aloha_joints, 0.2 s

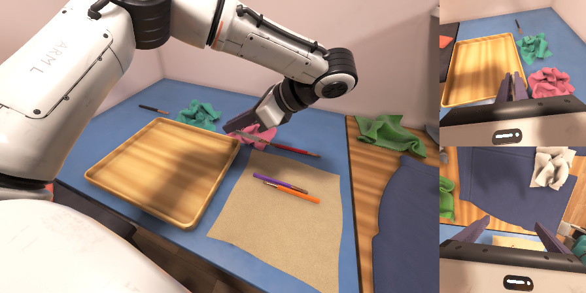R joints 119 34 -105 77 112 -98 -56, 521 -221 160, 0 -1 -100, -99 -12 0, 128. L joints 118 10 -124 83 98 -109 -29, 498 234 108, 2 72 -69, 100 3 6, 11. Torso joints 202. Base. Head 32 42. Camera 141 44 398, 63 39 -67, 53 -85 0
[2.065, 0.175, -2.158, 1.441, 1.717, -1.895, -0.502, 0.09, 2.080, 0.602, -1.829, 1.346, 1.963, -1.707, -0.977, 1.00, 0.202, 0.000, 0.000, 0.000, 0.558, 0.734]

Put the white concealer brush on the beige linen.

[2.053, 0.087, -2.143, 1.425, 1.800, -1.908, -0.411, 0.07, 2.080, 0.602, -1.829, 1.345, 1.963, -1.707, -0.977, 1.00, 0.202, 0.000, 0.000, 0.000, 0.561, 0.733]
